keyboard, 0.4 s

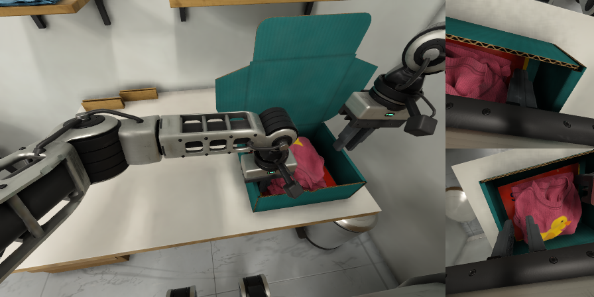R 276 324 283, -14 99 -2, -98 -14 -14, 20. L 103 444 241, 5 100 0, -99 5 -15, 0. Base. Head -8 50. Camera 1249, 0 77 64, 100 0 0

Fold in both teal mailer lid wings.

R> r41 w1 L> r41
